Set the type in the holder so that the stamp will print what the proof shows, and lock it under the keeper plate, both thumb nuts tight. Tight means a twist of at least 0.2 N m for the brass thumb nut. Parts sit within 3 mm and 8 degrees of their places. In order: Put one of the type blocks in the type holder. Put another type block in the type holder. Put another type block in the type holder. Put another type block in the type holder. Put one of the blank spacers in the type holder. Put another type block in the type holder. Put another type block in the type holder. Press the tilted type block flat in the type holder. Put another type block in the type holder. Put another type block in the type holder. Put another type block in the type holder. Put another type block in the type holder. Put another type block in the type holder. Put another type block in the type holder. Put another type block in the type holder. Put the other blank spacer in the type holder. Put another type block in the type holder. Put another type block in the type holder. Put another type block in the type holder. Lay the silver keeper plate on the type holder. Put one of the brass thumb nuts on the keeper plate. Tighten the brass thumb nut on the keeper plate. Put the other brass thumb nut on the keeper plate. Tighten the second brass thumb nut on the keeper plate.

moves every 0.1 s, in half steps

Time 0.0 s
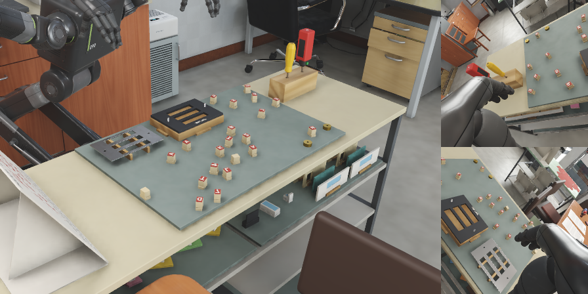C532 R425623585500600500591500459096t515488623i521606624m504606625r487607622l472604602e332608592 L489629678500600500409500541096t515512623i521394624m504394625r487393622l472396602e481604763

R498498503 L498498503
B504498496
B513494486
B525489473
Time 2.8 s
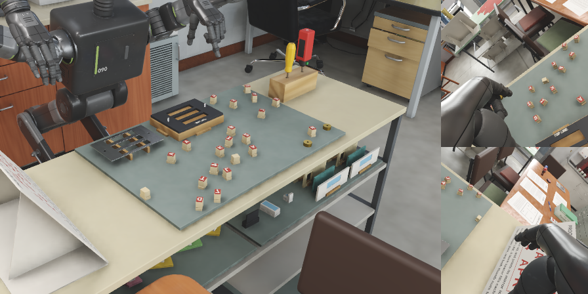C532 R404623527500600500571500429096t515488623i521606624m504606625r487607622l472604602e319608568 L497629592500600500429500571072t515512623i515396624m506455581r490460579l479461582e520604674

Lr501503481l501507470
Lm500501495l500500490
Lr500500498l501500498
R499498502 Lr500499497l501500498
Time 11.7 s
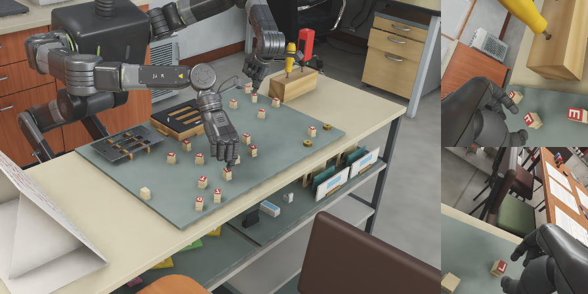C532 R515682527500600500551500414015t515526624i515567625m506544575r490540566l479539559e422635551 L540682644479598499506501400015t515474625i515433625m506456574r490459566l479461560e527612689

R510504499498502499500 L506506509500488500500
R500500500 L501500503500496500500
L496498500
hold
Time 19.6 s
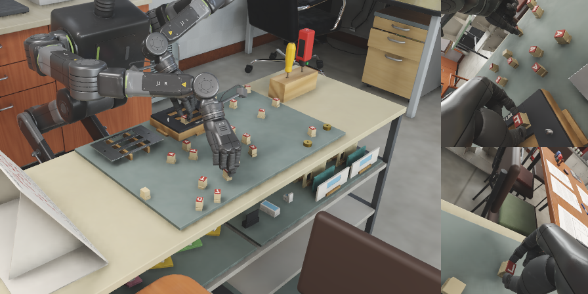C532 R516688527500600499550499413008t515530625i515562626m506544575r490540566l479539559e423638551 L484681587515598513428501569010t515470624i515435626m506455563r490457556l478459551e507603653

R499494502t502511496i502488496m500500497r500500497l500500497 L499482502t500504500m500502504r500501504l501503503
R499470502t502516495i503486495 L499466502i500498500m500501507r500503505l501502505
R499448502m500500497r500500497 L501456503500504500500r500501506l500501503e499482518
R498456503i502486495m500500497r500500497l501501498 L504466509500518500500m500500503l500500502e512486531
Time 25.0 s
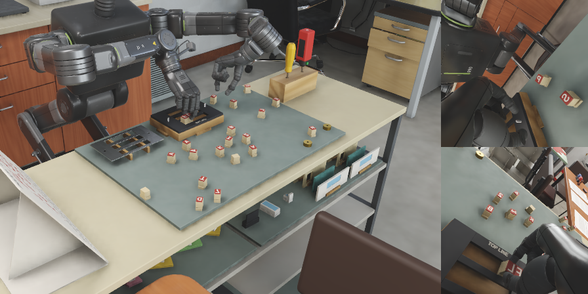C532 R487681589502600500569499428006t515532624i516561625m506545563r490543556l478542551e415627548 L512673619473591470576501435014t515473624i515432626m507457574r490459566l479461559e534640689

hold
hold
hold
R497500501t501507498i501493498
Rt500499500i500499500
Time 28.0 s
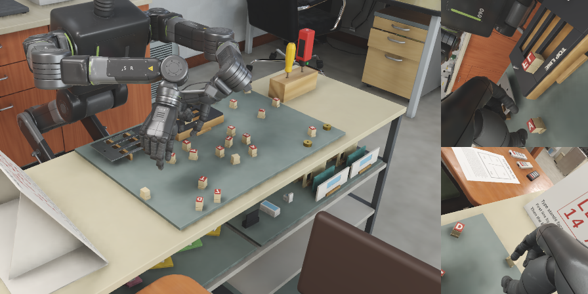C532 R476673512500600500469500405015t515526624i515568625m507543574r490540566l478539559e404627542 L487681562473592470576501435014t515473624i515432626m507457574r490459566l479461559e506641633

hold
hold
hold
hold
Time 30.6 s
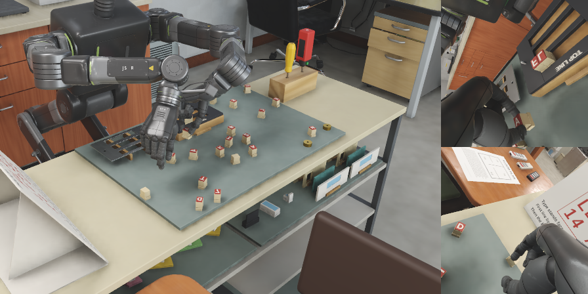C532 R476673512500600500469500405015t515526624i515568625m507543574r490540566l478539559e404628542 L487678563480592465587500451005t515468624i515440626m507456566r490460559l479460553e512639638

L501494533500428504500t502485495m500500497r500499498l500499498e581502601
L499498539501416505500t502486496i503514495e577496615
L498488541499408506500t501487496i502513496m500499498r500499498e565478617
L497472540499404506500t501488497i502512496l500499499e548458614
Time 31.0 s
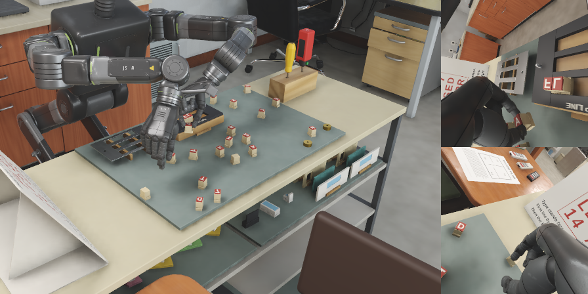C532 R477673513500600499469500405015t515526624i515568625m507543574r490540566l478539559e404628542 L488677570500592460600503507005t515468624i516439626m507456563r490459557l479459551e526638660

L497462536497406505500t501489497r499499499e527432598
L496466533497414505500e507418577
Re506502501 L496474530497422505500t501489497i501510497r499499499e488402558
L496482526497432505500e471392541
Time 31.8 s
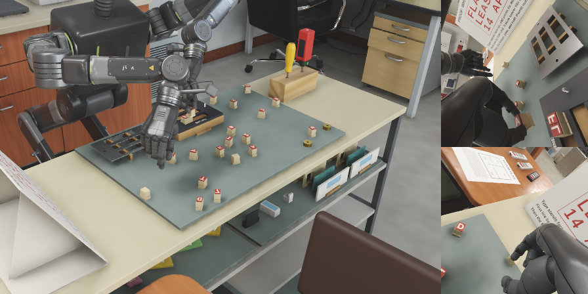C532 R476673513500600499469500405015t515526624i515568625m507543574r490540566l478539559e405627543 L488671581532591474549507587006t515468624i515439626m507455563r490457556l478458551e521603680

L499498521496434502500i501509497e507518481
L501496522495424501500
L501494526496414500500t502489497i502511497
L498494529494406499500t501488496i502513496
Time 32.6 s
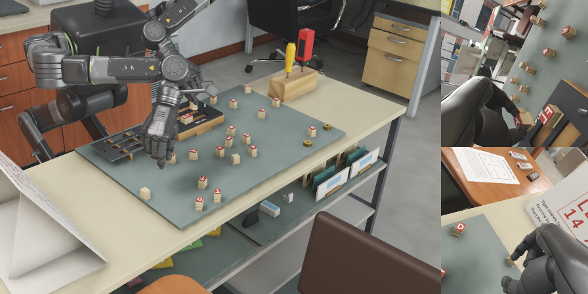C532 R476673512500600499469500405015t515526624i515568625m507543574r490540566l478539559e405627543 L490670592540591513443514581006t515468624i515440625m507455563r490457556l478458551e508597660

L501512517499456497500t502485495i503514495
L501526510500474500500t502484495i503515495
L501538505
L500532504
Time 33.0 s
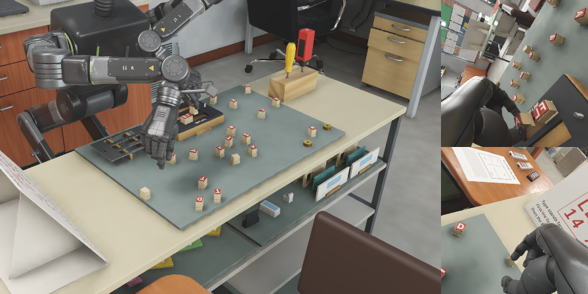C532 R476673512500600499469500405015t515526624i515568625m507543574r490540566l478539559e405628543 L490676594538591519430514570005t516468624i517439626m507455563r490457556l478458551e504599653

L500516504
L499502502
hold
L499498502
hold
L498502499498496499500
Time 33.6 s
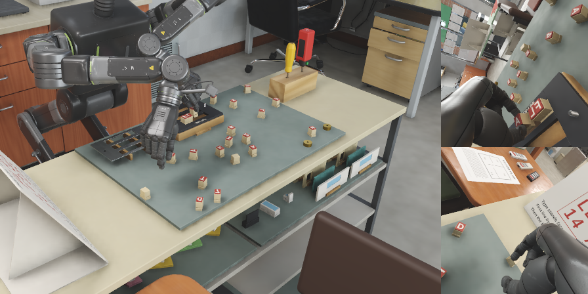C532 R476673512500600499469500405015t515526624i515568625m507543574r490540566l478539559e404627542 L490678594538591519431514571005t516468624i517439626m507455563r490457556l478458551e505600652

L498504496496492500500
L496506495496492500500e491502488
L497506498497496501500
L499506502
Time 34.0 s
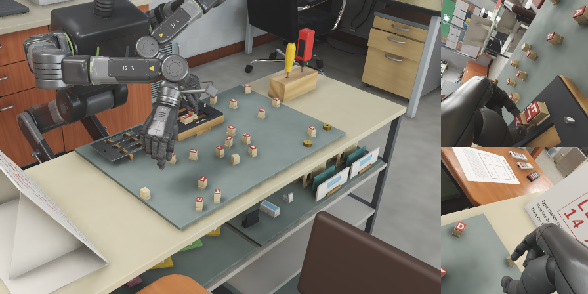C532 R476673512500600499469500405015t515526624i515568625m507543574r490540566l478539559e405628542 L489679593537591519428516567005t516468624i517439626m507455563r490457556l478458551e503601649

L500502504501500503500
L498500503504500505500
L501500498512500512500
L503504495517500515500
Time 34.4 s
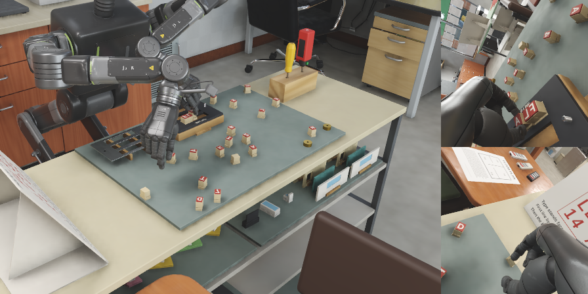C532 R476673513500600499469500405015t515526624i515568625m507543574r490540566l478539559e405628542 L489680593534592522427511568005t516468624i517439626m507455563r490457556l478458551e504602650

L505506496513500513500
L501504498
L499502502501500503500t502486496i501515495
hold
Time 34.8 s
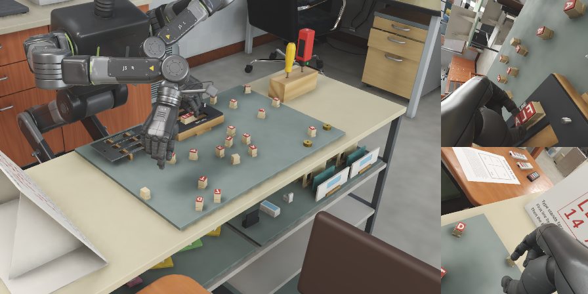C532 R476673513500600499469500405015t515526624i515568625m507543574r490540566l478539559e404628542 L489681592528592527427502568005t516468624i516439626m507455563r490457556l478458551e506603650

L499498502
hold
Lt502487496i502513495
Lt502488496i502513496
R497500501500496500500 Lt501492498i501508498
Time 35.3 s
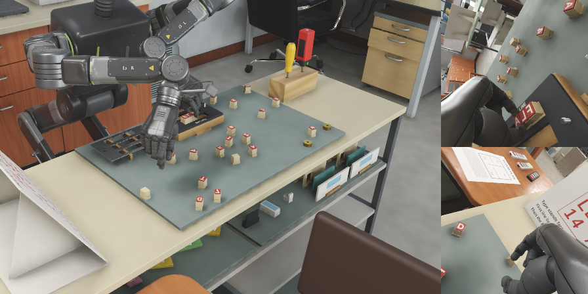C532 R476673513500600499469500405015t515526624i515568625m507543574r490540566l478539559e404628542 L489681592528592527427502568006t516468624i515439626m507455563r490457556l478458551e506603650

R491504495500480500500 Lt500498500i500502500
R484510488500460500500 L499500502t500501500i500499500
R475516480500436500500e420508474 Lt500501500
R468522476500422500500 Lt500502500i500499500
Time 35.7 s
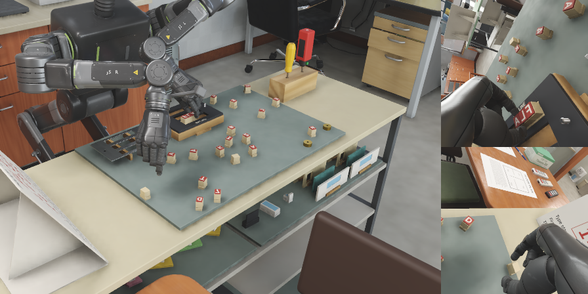C532 R473676509500600500502500400015t515526624i515568625m507543574r490540566l478539559e395629539 L489681592528592527427502568008t515470624i515437626m507455563r490457556l478458551e506604650

R465524474500414500500 Lt500502500i499498500
R466526475501412498500 L501496503t500505500i499494500m500500502r500501502l500501501
R470520477501420498500 L501488503t500504500i500495499m500501505r500500504l501503503
R475514480499434497500e432524496 L501478503i500497499m500501504r500501504l501502505
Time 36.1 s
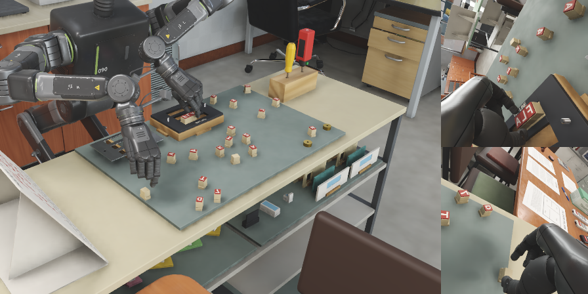C532 R467681504500600500555500417015t515526624i515568625m507543574r490540566l478539559e375635535 L489680592528592527427502568015t515474625i515432625m507456567r490457559l479461553e506603650

R482510487498452499500e456516499 L501464503m499501507
R488510493498470499500e477510500 L503460495500504500500r500503504l500500502
R494504499500484500500 L503472472500514500500m500500505r500502505l500499503
L506488440502528501500i500501500m500500502l500500503
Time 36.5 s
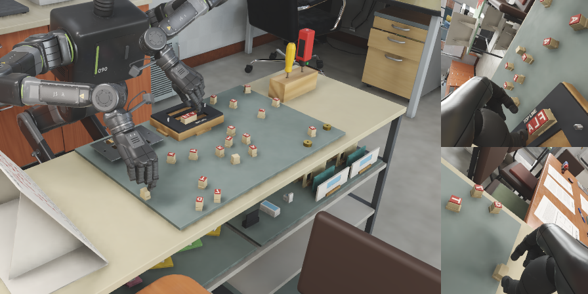C532 R465683502500600500571499429015t515526624i515568625m507543574r490540566l478539559e369637535 L490674588530592526431502572015t515474624i515431625m506457573r490460564l478460557e506601652

R499498502 L510500407503546499500m500499502e500524477
L513502386500556500500r500500501e502532473
L513512375498562499500l501500501e505544468
L515520368498566499500e505556461
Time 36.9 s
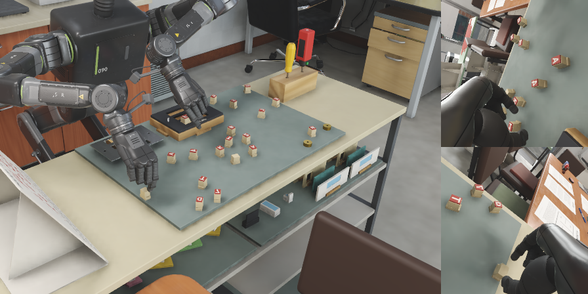C532 R464683502500600500571500429015t515526624i515568625m507543574r490540566l478539559e369637535 L493676564537592514463500593015t515474625i515432625m506456574r490460566l479461559e506607647

L515524368498566499500e503562460
L515520368498566499500e497568456
L515518371498566499500e488574451
L514510377497562501500e479584445
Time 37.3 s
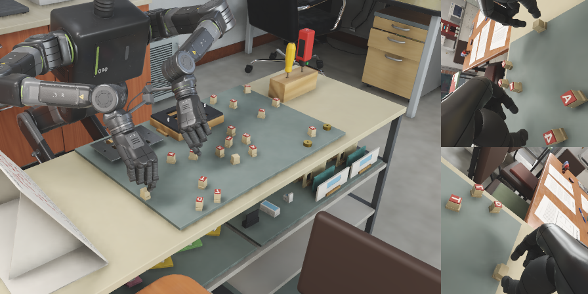C532 R465683502500600500571500429015t515526624i515568625m507543574r490540566l478539559e369637535 L497680537540591498508499600015t515474625i515432625m506456574r490460566l479461559e505620637

L513506391496554500500e472598443
L512506404496548500500e456604438
L511506432498536499500e445578448
L506510455498526499500e443550458
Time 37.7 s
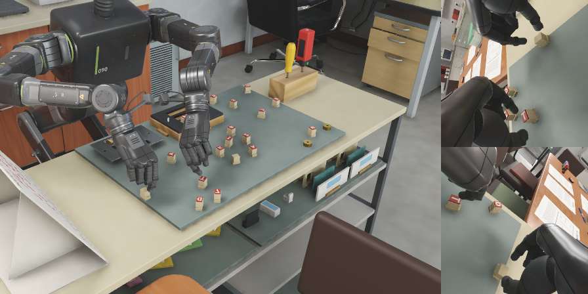C532 R464683502500600500571500429015t515526624i515568625m507543574r490540566l478539559e369637535 L499682518538592486536499593015t515474625i515432625m506456574r490460566l479461559e497637626

L502506478e462524474
hold
hold
hold
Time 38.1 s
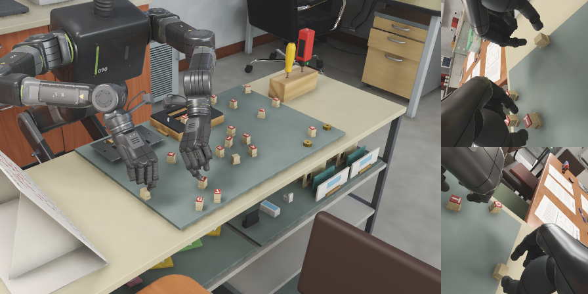C532 R464683502500600500571500429015t515526624i515568625m507543574r490540566l478539559e369637535 L499683516537591484540500592015t515474625i515432625m506456574r490460566l479461559e493640623

hold
L501516503500502500500t500495500i500504500
L499530502
L499528502t500495500i500505500
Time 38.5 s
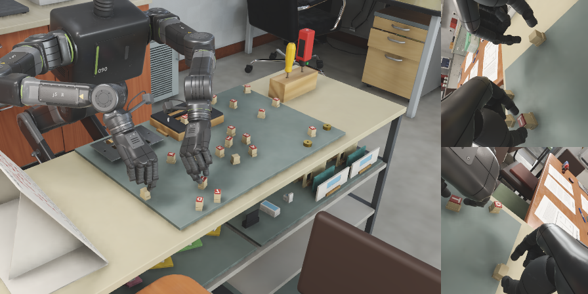C532 R464683502500600500571500429015t515526624i515568625m507543574r490540566l478539559e369637535 L499686516537591484541500591011t515471625i515435625m506456574r490460566l479461559e493642623

L499512502t500495500i501505500
L500502504i501505500
Lt500495499i500505499
Lt501490496i501510496m500500497r500500497l500500498
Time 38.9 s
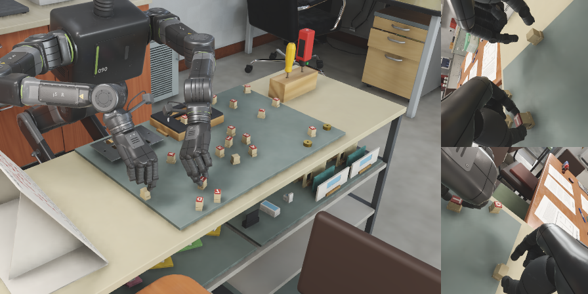C532 R464683502500600500571500429015t515526624i515568625m507543574r490540566l478539559e369637535 L499688516537591483541500591006t515468625i515438626m506456574r490460566l479461559e493643623

L500494504t502485495i502514495
L500470504m500500497r500500497l501500497
L499446506t501484495i502514495m500500497r500500497
L497442520499494502500m500500497l501499498
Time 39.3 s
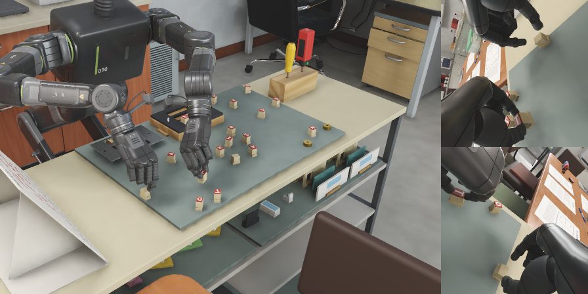C532 R464683502500600500571500429015t515526624i515568625m507543574r490540566l478539559e369637535 L499681516537591483540500591005t515467624i515439625m506456570r490460562l479461556e492641623

L496458537499486502500m500500497r500500497l500500498
L498478562497476501500
L496490580497468501500t502485495m500500497r500499497l500500498e570472554
L493496599495458501500e567470559
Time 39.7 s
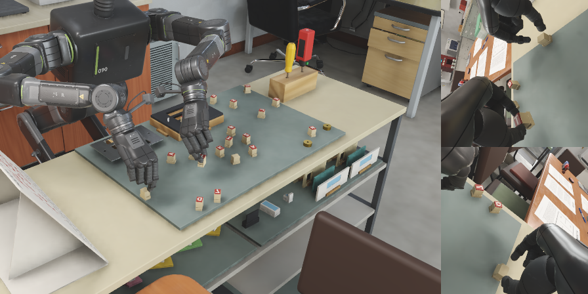C532 R465683502500600500571500429015t515526624i515568625m507543574r490540566l478539559e369637535 L499678526539591488527502596005t515467624i515439625m507456567r490460559l479460554e504634632

L490498616495450501500
L489494629495446501500m500500497r500499498l500499498
L490492635495442501500
L492482633496442500500e522458544
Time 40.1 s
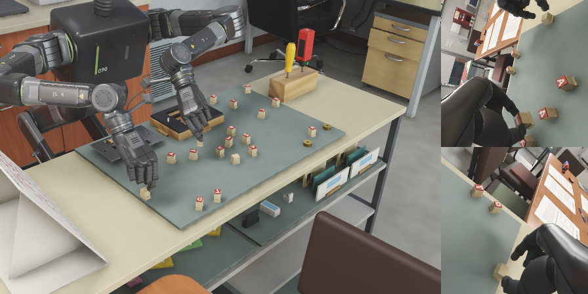C532 R464683502500600500571500429015t515526624i515568625m507543574r490540566l478539559e369637535 L496677554541591499486508599005t515467624i515439625m507456563r490459557l478459551e515627645

L492474633496442500500m500499499r499499499l500499499
L492466633497442498500
L492466633497442498500e498450527
L492476621497446498500e490454520
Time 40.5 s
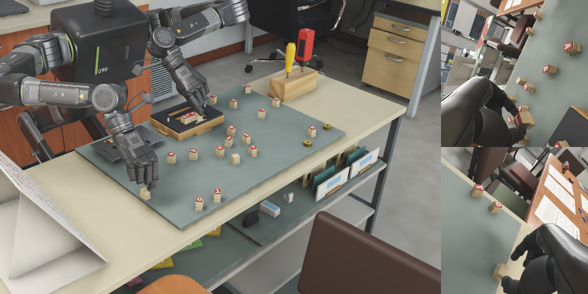C532 R464683502500600500571500429015t515526624i515568625m507543574r490540566l478539559e369637535 L494671581540591510450512586005t515467624i515439625m507455563r490458556l478458551e517618653

L493488608498450496500e485448517
L497502582499462497500e478450510
L498512557501474498500e478458505
L498524534503486499500e475470494
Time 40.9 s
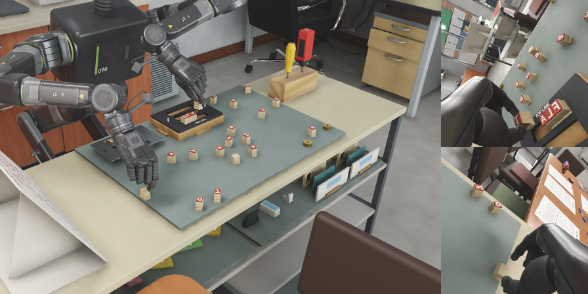C532 R464683502500600500571500429015t515526624i515568625m507543574r490540566l478539559e369637535 L493672596538591518432515571005t515467624i515439625m507455563r489458556l478458551e514608656

L498538515e485492486
L500530504e492504486
L501516503
hold
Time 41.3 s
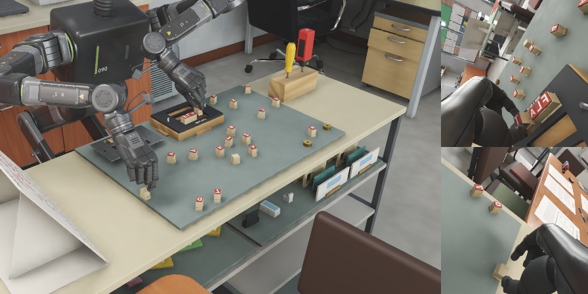C532 R465683502500600500571500429015t515526624i515568625m507543574r490540566l478539559e369637535 L493677597538590519431514571005t515467624i515439625m507455563r489458556l478458551e512607654

hold
L499498502500498500500
L499498502
L499498502500500500500
L499498502
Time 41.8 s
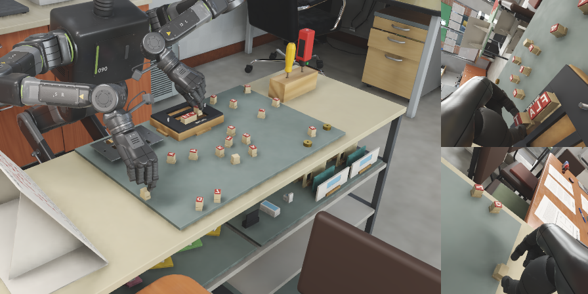C532 R464683502500600500571500429015t515526624i515568625m507543574r490540566l478539559e369637535 L493678597538590520430514570005t515467624i515439625m507455563r489458556l478458551e512607654

L498502499499500502500
L497506498498500503500
L497508498
L497506501
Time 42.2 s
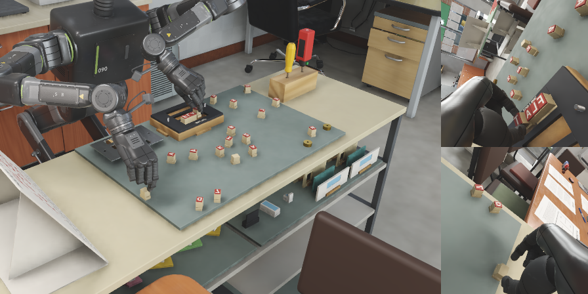C532 R464683502500600500571500429015t515526624i515568625m507543574r490540566l478539559e369637535 L492679596537591519430513570005t515467624i515439625m507455563r489458556l478458551e512608654

L499506502
L498504503501500503500
L498500503504500505500
L503500499512500512500
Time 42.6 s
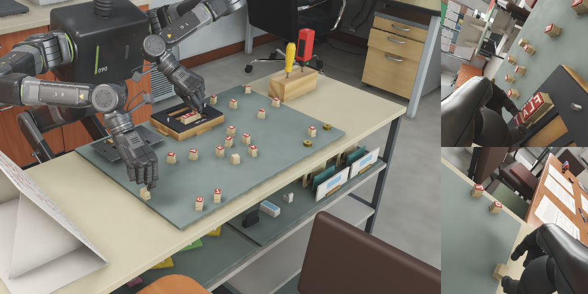C532 R464683502500600500571500429015t515526624i515568625m507543574r490540566l478539559e369637535 L492680596535592521430510571005t515467624i515438625m507455563r489458556l478458551e512609653

L505502496516500517500
L502504497512500512500
L501504498506500506500
L500502500
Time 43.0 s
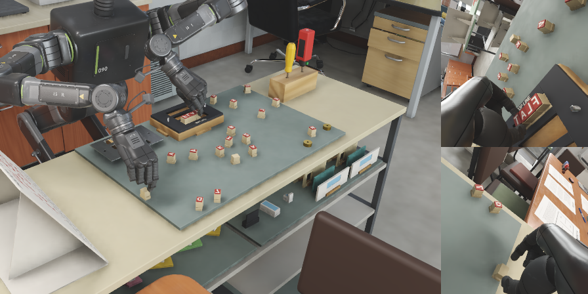C532 R464683502500600500571500429015t515526624i515568625m507543574r490540566l478539559e369637535 L492681595528592528429500571005t515467624i515438625m507455563r489458556l478458551e514611654

hold
hold
hold
R501516503500504500500t500502500i500496500 L499500502t501491497i501510497r500499500
R500530504500506500500t500503500i500495500 Lt500498499i500502499r500499500
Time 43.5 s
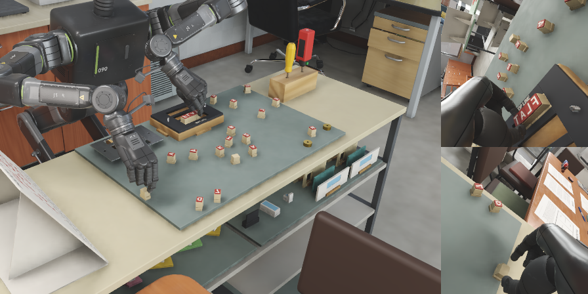C532 R464685502500600500569500428013t515527624i515567625m507543574r490540566l478539559e369637535 L492681595528592527429500571006t515467624i515438625m507455563r490457556l478458551e514611654

R501530505i500495500 Lt500501500i500499500r500501500
R501512503t500503501i501495500 Lt500501500i500499500r500501500
Rt500503501i501496500 Lt500501500i500498500
Rt500504500 Lt501502500i500498500
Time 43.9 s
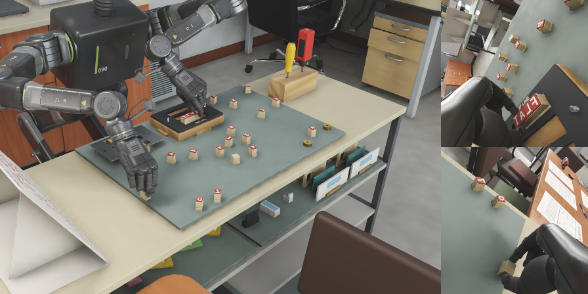C532 R465689502500600500569500427008t515530625i516562626m507543574r490540566l478539559e369639534 L492682595528592527429500571009t515469624i515436625m507455563r490458556l478458551e514611653

Rt500502499i500497499 L501490503t501503500i500497500
R501494503t501508497i501491497m500500499r500500499l501500499 L501482503t500504500m500500502r500500502l500501501
R501470503t501513496i502486495m500500497r500500497l501500497 L501466503m500501506r500500504l500501503
R501446505t501516495i502485495 L502458504500502500500i500499500m500502507r500501503l501502506
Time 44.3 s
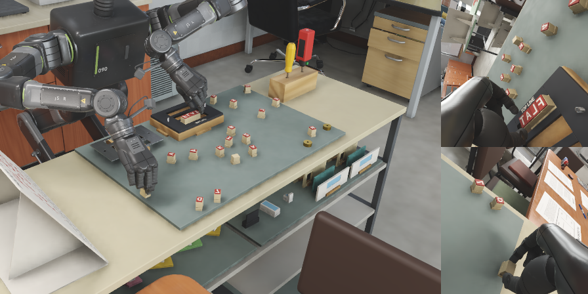C532 R465685502500600500569500427006t515531624i516560625m507544572r490540564l479539557e369638534 L492677595528592527430500571014t515473624i515433625m507456566r490458559l478459553e514610654

R505442519m500500497r500500497l501500497 L513468510498518503500m500501507r500501506e515486540
R512454538498500499500m500500497r500500497l501501498 L527484517497540505500t500501500m500500505l501500502
R522472567m500500497l500501498e511482502 L548494525495564509500m500501503r500500504l500500502
R531486591497500498500m500500497r500500497l500500498e515482502 L559496529494580513500m499500502r500500502
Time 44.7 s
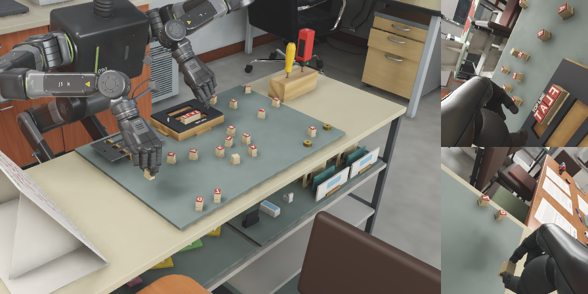C532 R467678511501600499569499427005t515531624i516560625m507544568r490540561l479540554e370634535 L499674598530594516456499590014t515474624i515432625m507457573r490459564l478460557e521610669

R536496606497500498500m500500497l500500498e527486502 L562498533496586514500m499500502r500500502e564558661
R537498609497500498500m500500497r500501497l500501498e535490500 L558498531497582512500l501500502e543554645
R534498605498498496500e543490503 L554498526497578512500e525554625
R531498599m500500497l500501499e545490504 L552498522499572513500e513552594
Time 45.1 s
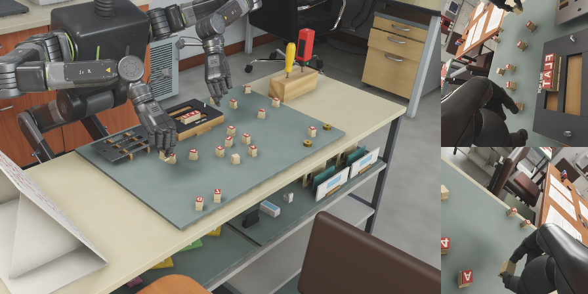C532 R474678532504600496569495428005t515531624i516560625m507544565r490541558l479541552e376632535 L510674603526597498510499599014t515474624i515432625m506457574r490460566l479461559e530620698

R530498593498500499500m500501498r499501499l500501499e551488505 L550498521500568512500
R530492593497500498500e554484507 L551498520503566511500
R530480593e558480512 L551498520504568509500e511536513
R530474593499498497500m500500499r500501499e562476517 L549498520505568508500e509530494
